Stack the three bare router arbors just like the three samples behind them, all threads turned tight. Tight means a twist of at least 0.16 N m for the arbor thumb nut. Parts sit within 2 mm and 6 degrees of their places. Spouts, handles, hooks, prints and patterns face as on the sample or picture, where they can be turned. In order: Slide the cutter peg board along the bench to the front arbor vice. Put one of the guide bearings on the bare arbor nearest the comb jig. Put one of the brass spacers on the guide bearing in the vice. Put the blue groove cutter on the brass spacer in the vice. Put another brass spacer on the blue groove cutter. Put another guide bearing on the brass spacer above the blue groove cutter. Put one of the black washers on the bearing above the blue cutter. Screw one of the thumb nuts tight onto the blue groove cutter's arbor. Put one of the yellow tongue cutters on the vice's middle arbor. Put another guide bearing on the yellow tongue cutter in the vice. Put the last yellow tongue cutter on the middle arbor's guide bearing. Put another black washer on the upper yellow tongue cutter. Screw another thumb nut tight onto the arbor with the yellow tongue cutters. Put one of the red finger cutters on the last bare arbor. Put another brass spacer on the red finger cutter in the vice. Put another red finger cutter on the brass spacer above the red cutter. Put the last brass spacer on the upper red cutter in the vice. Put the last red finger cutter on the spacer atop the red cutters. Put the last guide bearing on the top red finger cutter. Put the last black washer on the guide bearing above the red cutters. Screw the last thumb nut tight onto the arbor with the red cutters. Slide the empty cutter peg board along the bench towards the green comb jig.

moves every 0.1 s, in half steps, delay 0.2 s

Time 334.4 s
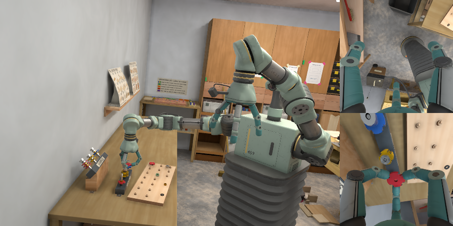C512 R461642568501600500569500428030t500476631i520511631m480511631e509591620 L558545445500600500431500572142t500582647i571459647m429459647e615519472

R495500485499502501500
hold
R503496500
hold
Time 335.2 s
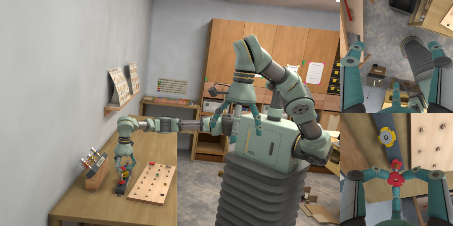C512 R459642563500600500568500427030t500476632i520511631m480511631e507592614 L558545445500600500431500572142t500582647i571459647m429459647e615519472

R504510501
R506512500
R504512498
R504512498
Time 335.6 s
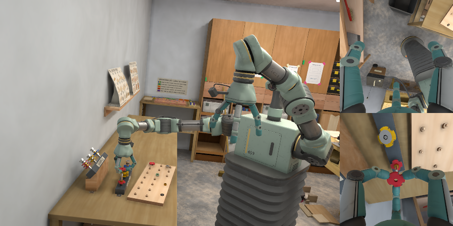C512 R459644563500600500568500427030t500476631i520511631m481511631e507593614 L558545445500600500431500572142t500582647i571459647m429459647e615519472

R504512498
R504512501
R504512501
R504512501
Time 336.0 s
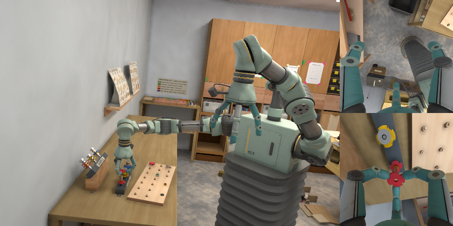C512 R459646563500600500568500427030t500476631i520511631m481511631e508594614 L558545445500600500431500572142t500582647i571459647m429459647e615519472

R503512500
R503512500
R503510500
R503510500
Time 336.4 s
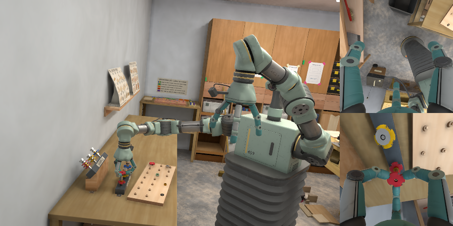C512 R459649563500600500568500427030t500476631i520511631m481511631e508595614 L558545445500600500431500572142t500582647i571459647m429459647e615519472

R504512501
R504512501
R503512500
R503512500
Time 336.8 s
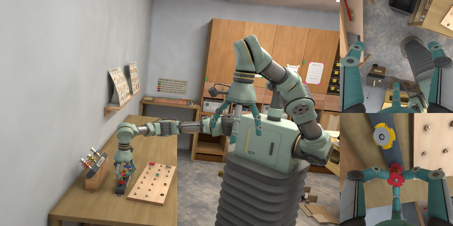C512 R459651563500600500568500427030t500476631i520511631m481511631e508596614 L558545445500600500431500572142t500582647i571459647m429459647e615519472

R503512500
R503512500
R503512500
R503512500
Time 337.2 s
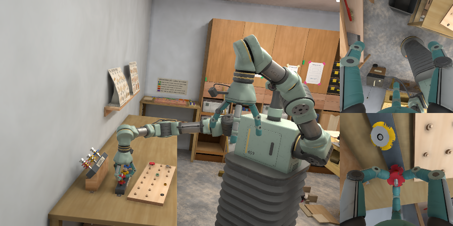C512 R459653563500600500568500427030t500476631i520511631m481511631e508598614 L558545445500600500431500572142t500582647i571459647m429459647e615519472

R503512500
R503512500
R503512500
R503510500
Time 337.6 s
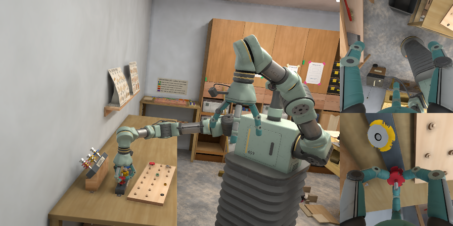C512 R459656563500600500568500426030t500476631i520511631m481511631e509599614 L558545445500600500431500572142t500582647i571459647m429459647e615519472

hold
R503502500
hold
hold
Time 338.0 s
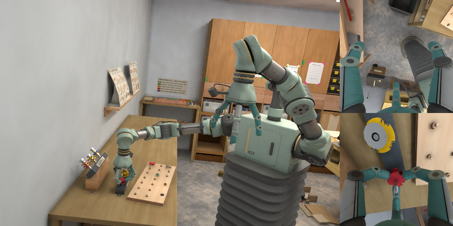C512 R459658563500600500568500426030t500476631i520511631m481511631e509600614 L558545445500600500431500572142t500582647i571459647m429459647e615519472

Rt500510494i486492492m514492492
Rt500503498i495497498m505497498
Rt500499500i500500501m499500500
Rt500498500i501501500m499501500
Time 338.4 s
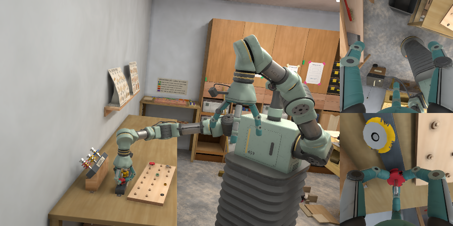C512 R459658563500600500568500427032t500475631i521511632m480511632e509600613 L558545445500600500431500572142t500582647i571459647m429459647e615519472

Rt500497500i502501500m498501500
Rt500497500i503502499m497502499
Rt500497500
Rt500499500m498501500
R506492500m498501501
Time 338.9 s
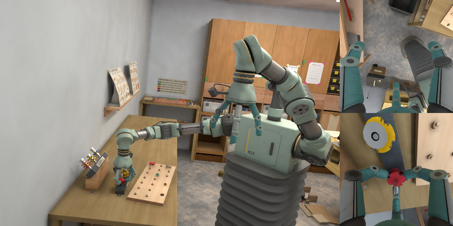C512 R459658563500600500568500427038t500472631i523513632m478513631e509600613 L558545445500600500431500572142t500582647i571459647m429459647e615519472

R506472500t500500501i501501501m498501501
R504450501m498501501
R504426501t500499501i501501501
R509416502
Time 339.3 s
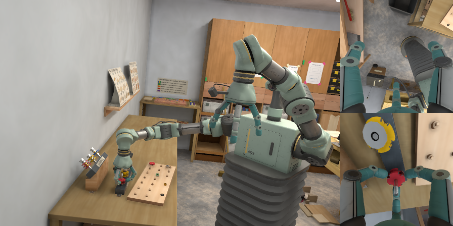C512 R459655563500600500568500427042t500471632i525514632m475514632e509598614 L558545445500600500431500572142t500582647i571459647m429459647e615519472

R527422508500504500500
R552440517500506500500
R587462529500510500500
R613480539500514500500
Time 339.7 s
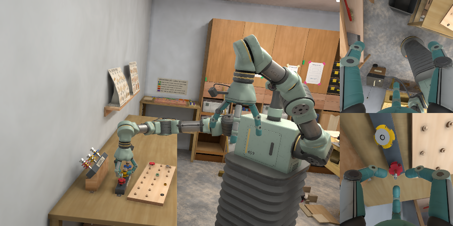C512 R461645563500600500567500426043t500470632i525515632m475515632e508593617 L558545445500600500431500572142t500582647i571459647m429459647e615519472

R632492545500516500500
R640496547500516500500
R642502545500516500500
R642508545500516497500
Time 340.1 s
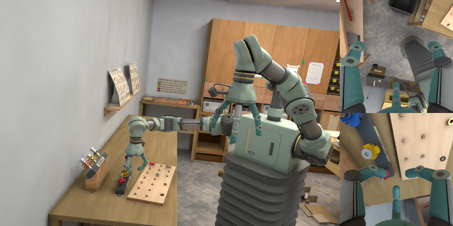C512 R480642569499600500561501421043t500470632i525515632m475515632e513592631 L558545445500600500431500572142t500582647i571459647m429459647e615519472

R639520546500516497500
R636532546500516497500
R624552541500516497500
R607570536499514499500
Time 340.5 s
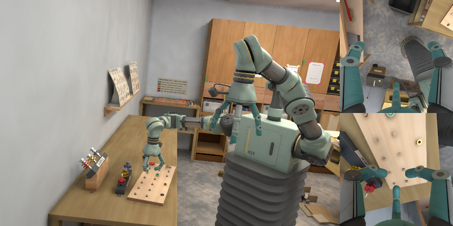C512 R501645576499600500554500416043t500470632i525515632m475515632e520590644 L558545445500600500431500572142t500582647i571459647m429459647e615519472

R577576525500512497500
R548568516500508500500
R524546506
R511524502500502500500
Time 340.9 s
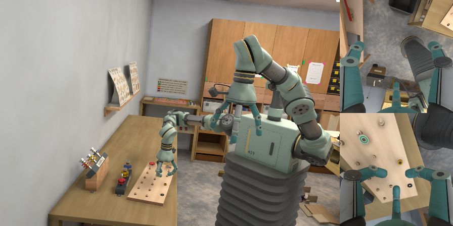C512 R514655580500600500549500413043t500470632i525515632m475515632e523588650 L558545445500600500431500572142t500582647i571459647m429459647e615519472

hold
hold
hold
R503504500t500505500i497498500m503498500
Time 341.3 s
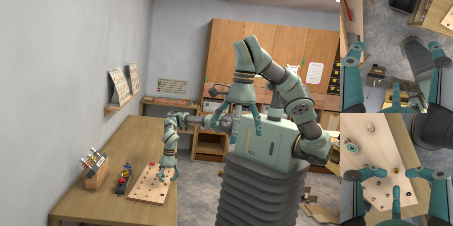C512 R515659581500600500547500412043t500470632i525515632m475515632e524589650 L558545445500600500431500572142t500582647i571459647m429459647e615519472

R503510500t500508500i493496500m507496500
R503522500t500502500i498499499m502499499
R503528503t500501500i498499500m502499500
R503528503t500502500i496498500m504498500
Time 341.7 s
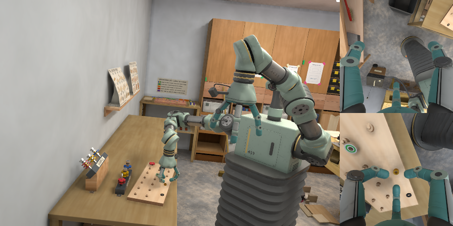C512 R515661581500600500547500412033t500476632i521512632m479512632e524590650 L558545445500600500431500572142t500582647i571459647m429459647e615519472

R503526503i497498501m503498501
R503518500t500504500i496498500m504498500
R503514500t500504500i497498500m503498500
R503508500
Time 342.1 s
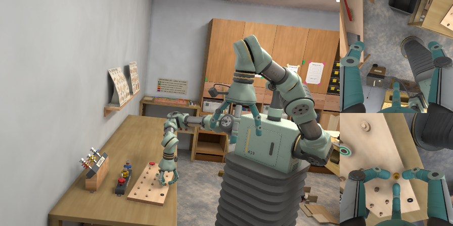C512 R515666581500600500547500412028t500478632i519511633m481511633e524592650 L558545445500600500431500572142t500582647i571459647m429459647e615519472

R503506500t500500499i498499499m502499499
Rt500501500i499500500m501500500
Ri498499499m502499499
Rt500501500
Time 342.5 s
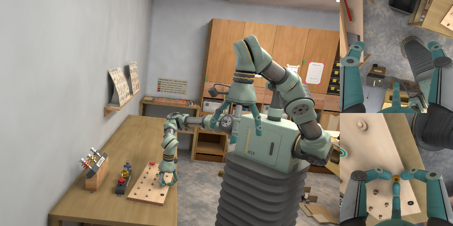C512 R515667581500600500547500412020t500481632i515509632m485509632e524593649 L558545445500600500431500572142t500582647i571459647m429459647e615519472

R503500500
Ri498499500m502499500
Ri499499500m501499500
Rt500502500i498499499m502498499
Rt500506498i493496496m507496496
Rt500510495i488493492m512493492
Rt500510494i487492491m513493491
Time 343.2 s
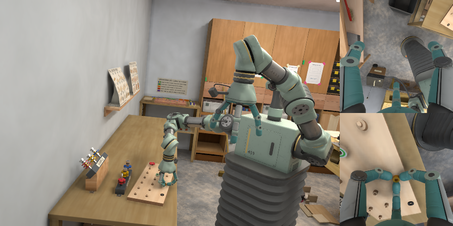C512 R515667581500600500547500412012t500484631i511507630m489506630e524593649 L558545445500600500431500572142t500582647i571459647m429459647e615519472

R503494500t500509495i488493492m512493492
R503486500
R501472501
R500440500i488493491
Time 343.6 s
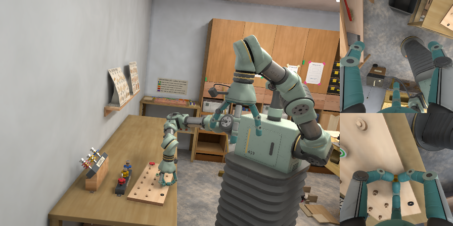C512 R516667581500600500547500412010t500485631i511506630m490506630e524593649 L558545445500600500431500572142t500582647i571459647m429459647e615519472

R493412496
R470392489
R445388481
R413402471
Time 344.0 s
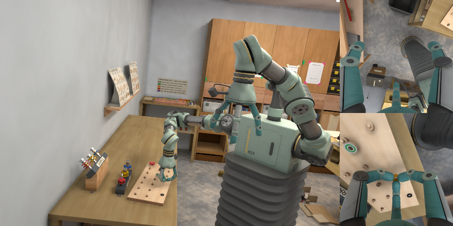C512 R514656580500600500547500412010t500485631i510506630m490505630e523589650 L558545445500600500431500572142t500582647i571459647m429459647e615519472

R392422463
R373448457
R365466453
R363480453
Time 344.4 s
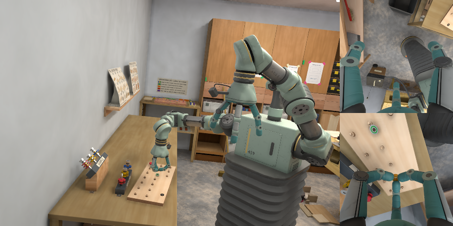C512 R498643576500600500547500412010t500485631i511506630m490505630e519591643 L558545445500600500431500572142t500582647i571459647m429459647e615519472

R363488453
R361492454
R366496456
R386500463e466490397
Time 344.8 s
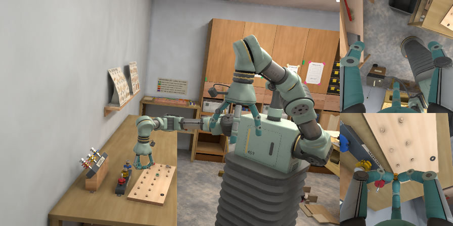C512 R474641568501600500547499412010t500485631i510506631m490505630e512593629 L558545445500600500431500572142t500582647i571459647m429459647e615519472

R413504471e475488416
R446504482
hold
hold
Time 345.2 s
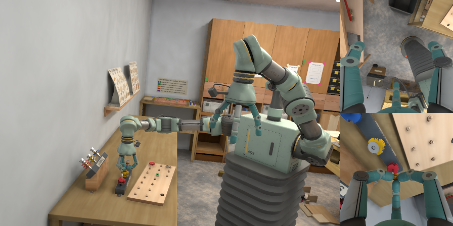C512 R460642563501600500547500412010t500485631i510506631m490505630e508592616 L558545445500600500431500572142t500582647i571459647m429459647e615519472

hold
hold
hold
R503498500
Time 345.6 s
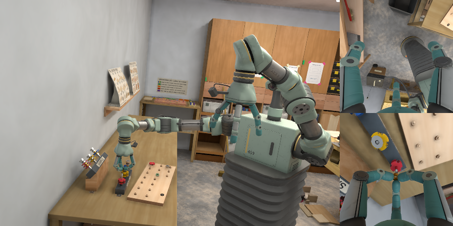C512 R459642563500600500547500412010t500485631i510506631m490505630e507591615 L558545445500600500431500572142t500582647i571459647m429459647e615519472

R503502500
R504504498
R503508497
R504510496
R504512496
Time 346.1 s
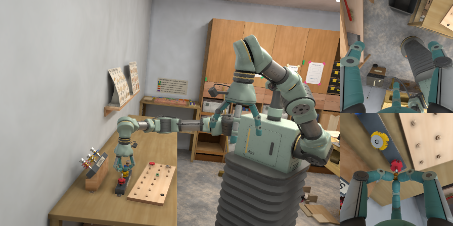C512 R459643563500600500547500412010t500485631i510506631m490505630e507592614 L558545445500600500431500572142t500582647i571459647m429459647e615519472

R504512496
R504510498t500510493i488493490
R503510500
R503510500
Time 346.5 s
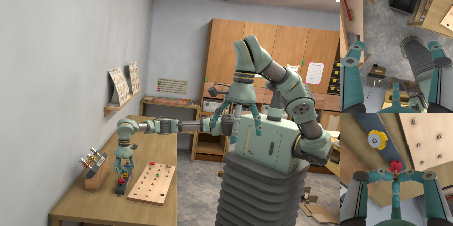C512 R459646562500600500547500412010t500485631i510506631m490505630e507593614 L558545445500600500431500572142t500582647i571459647m429459647e615519472

R504514501
R504518501
R503496500
hold
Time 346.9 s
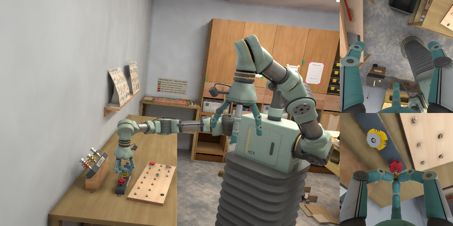C512 R459646562499600500547500412010t500485630i510507630m490506631e508594614 L559545445500600500431500572142t500582647i571459647m429459647e615519472

hold
hold
hold
hold
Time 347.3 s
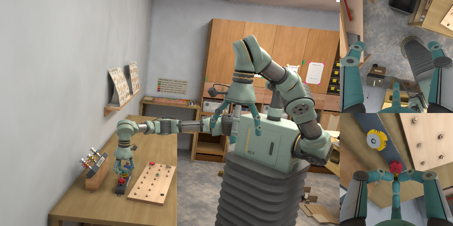C512 R459646562500600500547500412010t500485631i511506631m490505631e507594614 L558545445500600500431500572142t500582647i571459647m429459647e615519472

R503484500
R503476500
R504474498
hold
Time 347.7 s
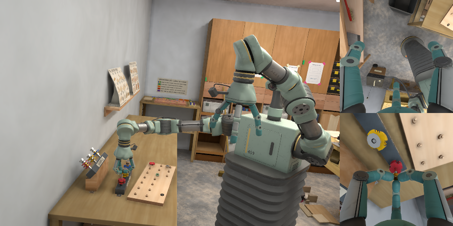C512 R459645562500600500547500412010t500485631i511506631m490505631e507593614 L558545445500600500431500572142t500582647i571459647m429459647e615519472

hold
hold
hold
hold
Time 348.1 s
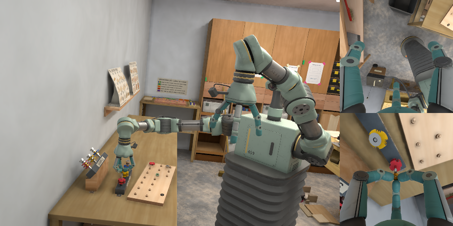C512 R459643562500600500547500412010t500485631i511506631m490505631e507592614 L558545445500600500431500572142t500582647i571459647m429459647e615519472

R501502501
R503506500
R504510501
R504510501
R504512501
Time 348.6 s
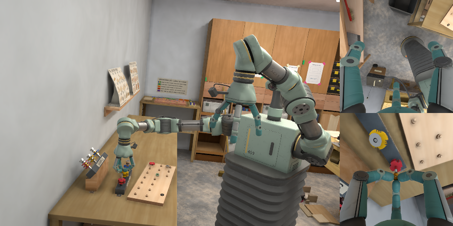C512 R459644562500600500547500412010t500485631i511506631m490505631e507592614 L558545445500600500431500572142t500582647i571459647m429459647e615519472

R501510501
R503512500
R503510500
R503512500
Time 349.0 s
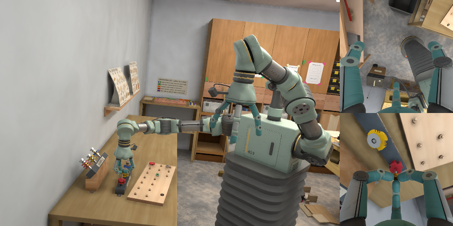C512 R459646562500600500547500412010t500485631i511506631m490505631e508594614 L558545445500600500431500572142t500582647i571459647m429459647e615519472

R503512500
R503514500
R503512500t500509495i488492490m512494490
R503512500
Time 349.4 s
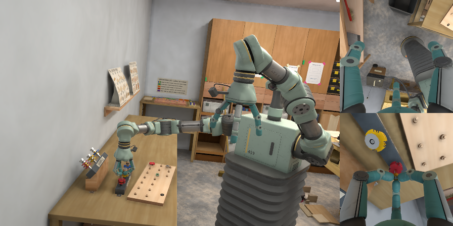C512 R459649562500600500547500412010t500485631i511506631m490505631e508595614 L558545445500600500431500572142t500582647i571459647m429459647e615519472

R503512500
R503512500
R503512500
R501512499
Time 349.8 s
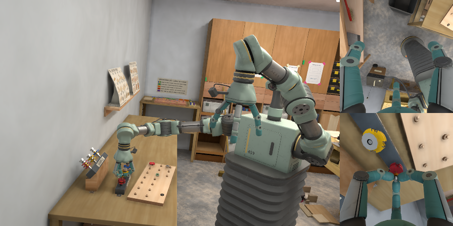C512 R459651562500600500547500412010t500485632i511505631m490505631e508596614 L558545445500600500431500572142t500582647i571459647m429459647e615519472

R501510499
R503510500
R503510500
R503508500
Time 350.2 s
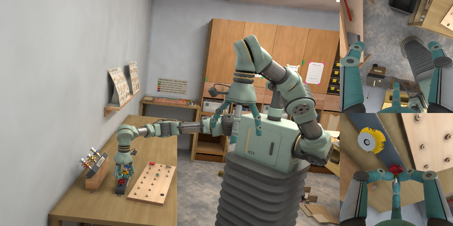C512 R459653562500600500547500412010t500485632i511505631m491505630e508597614 L558545445500600500431500572142t500582647i571459647m429459647e615519472

Rt500508494i489494492m509495492
Rt500509493i488494491m510494491
Rt500510493i487493490
hold
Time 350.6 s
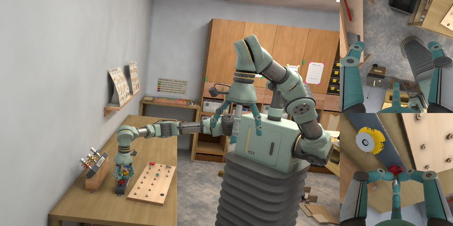C512 R459654562500600500547500412010t500485632i511505631m491505630e508598613 L558545445500600500431500572142t500582647i571459647m429459647e615519472

Rm511493491
R503496500
hold
hold
hold
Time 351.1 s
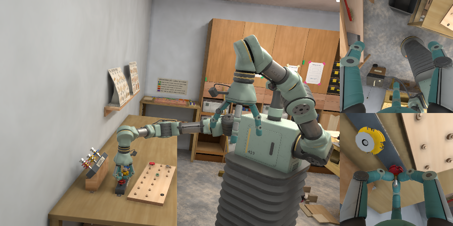C512 R459654562500600500547500412010t500485631i511506631m491506630e508597613 L558545445500600500431500572142t500582647i571459647m429459647e615519472

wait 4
Ri488493490m510493491
Rt500505497i494497496m505496496
Rt500499500i500500501m500500501
Rt500498500i501501500m499501500
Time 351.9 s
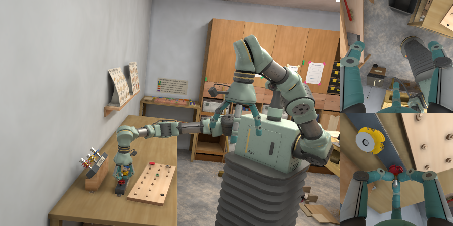C512 R459654562500600500547500412010t500485632i511506631m491506631e508597614 L558545445500600500431500572142t500582647i571459647m429459647e615519472

Rt500497500i503502500m497502500
Rt500495500i504502500m496502500
Rt500491501i509505501m490506501
Rt500488501i512507501m486508501
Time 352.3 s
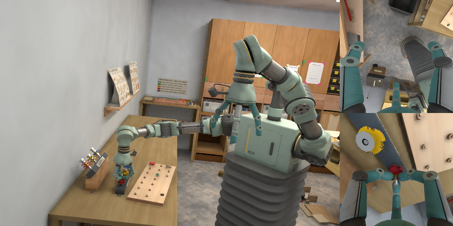C512 R459654562500600500547500412015t500482632i513507631m489507631e508597614 L558545445500600500431500572142t500582647i571459647m429459647e615519472

Rt500490501i511507501m488507501
R504496501m492504501
Rt500498500
R503484500
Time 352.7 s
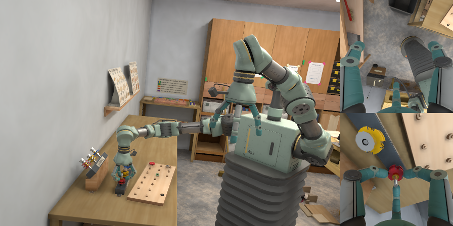C512 R459654562500600500547500412042t500470633i525514632m476514632e508597614 L558545445500600500431500572142t500582647i571459647m429459647e615519472

R503464500
R503444503500502500500
R506434508
R514438529500504500500
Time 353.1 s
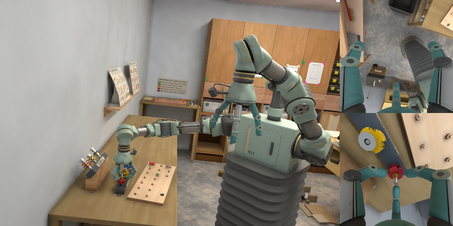C512 R459650562500600500547500412044t500470633i526515632m474514632e508596614 L558545445500600500431500572142t500582647i571459647m429459647e615519472

R529452558500506500500
R541470590500510500500
R551482615500512500500
R557492628500514500500
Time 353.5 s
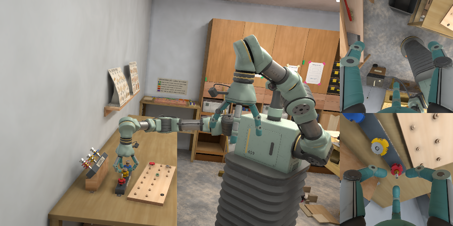C512 R462643569500600500545500410044t500470633i526515632m474514632e509591622 L558545445500600500431500572142t500582647i571459647m429459647e615519472

R559494632500514500500
R562496632501514499500
R562496632501514499500
R562498632501514499500
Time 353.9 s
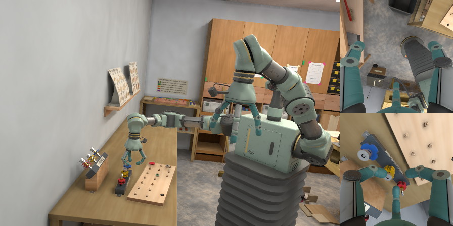C512 R470642589499600500538500407044t500470633i526515632m474514632e518587642 L558545445500600500431500572142t500582647i571459647m429459647e615519472

R560500634499514499500
R560504634499514499500
R560508634499514499500
R559516632500514500500
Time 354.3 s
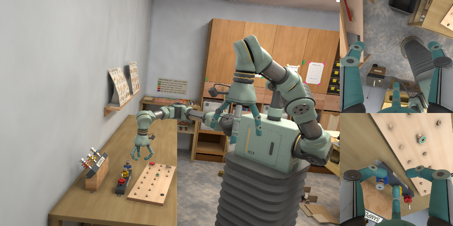C512 R479643610500600500531500405044t500470633i526515632m474514632e530573659 L558545445500600500431500572142t500582647i571459647m429459647e615519472

R557524631500514500500
R557538626500514500500e565452541
R554552617500514500500
R542562594500512500500
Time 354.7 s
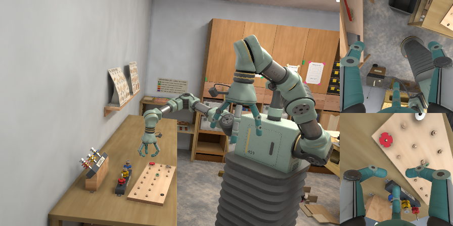C512 R489647632500600500523500403044t500470633i526515632m474514632e542560667 L558545445500600500431500572142t500582647i571459647m429459647e615519472

R531564565500510500500
R518552534
hold
hold
